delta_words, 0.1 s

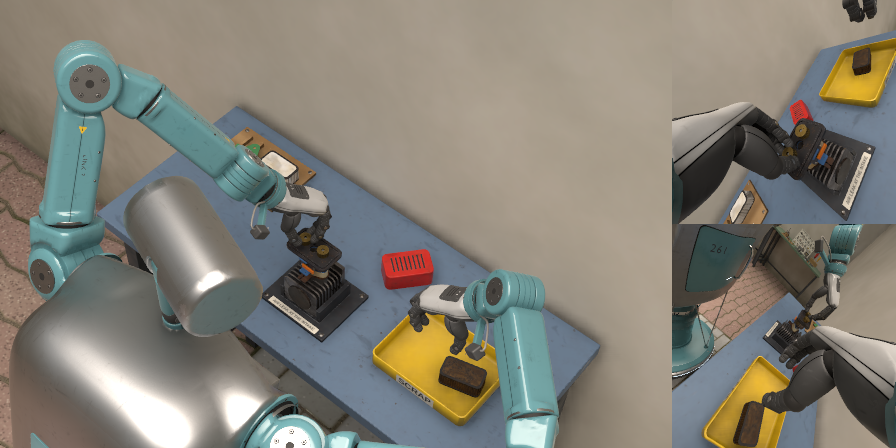R 177 1498 975, 0 100 0, -75 -1 66, 53, tips 15 13 125, 21 81 125, 4 80 126. L -35 1515 1184, -1 100 0, -92 -1 -39, 13, tips 15 -32 124, 21 -59 125, 4 -60 125. Base. Camera 1680, 1 78 63, 100 -1 0

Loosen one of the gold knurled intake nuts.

R right 0 open 1t500500500i500500500m500500500 L right 1 up 1 away 2 ccw 29 close 12t501485496i500510497m500506498 B500500500
